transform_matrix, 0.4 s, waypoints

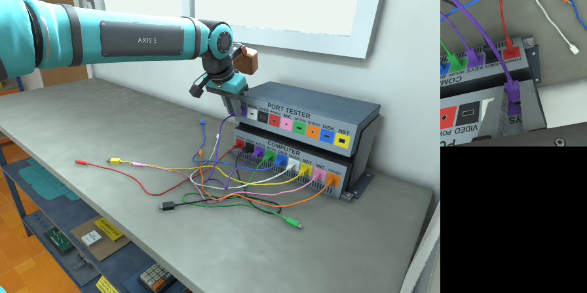R 725 -18 174, 45 0 -89, 1 100 0, 16. Base. Camera 99 -491 465, 68 57 -46, 65 -76 1
matrix: -0.892 0.008 0.453 0.725 0.008 1.000 -0.003 -0.018 -0.453 0.001 -0.892 0.174; gripper: 0.016
base: 0.000 0.000 0.000

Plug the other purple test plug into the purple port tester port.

matrix: -0.892 0.010 0.452 0.735 0.009 1.000 -0.005 -0.017 -0.452 0.000 -0.892 0.173; gripper: 0.000
